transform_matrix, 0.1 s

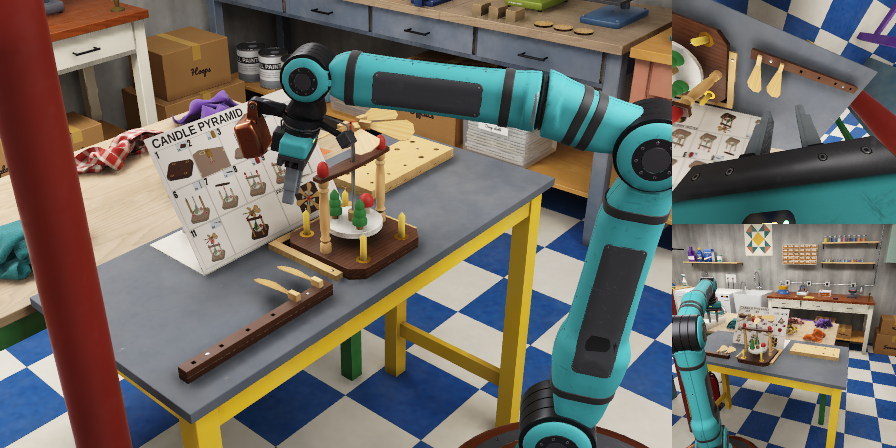R 496 250 256, 17 11 -98, -54 84 0, 31. Base. Camera -463 1129 904, 61 -63 -48, -73 -68 -3
matrix: -0.828 -0.536 0.165 0.496 -0.526 0.844 0.106 0.250 -0.196 0.001 -0.981 0.256; gripper: 0.031
base: 0.000 0.000 0.000

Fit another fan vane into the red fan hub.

matrix: -0.908 -0.374 0.189 0.494 -0.366 0.927 0.078 0.257 -0.204 0.001 -0.979 0.205
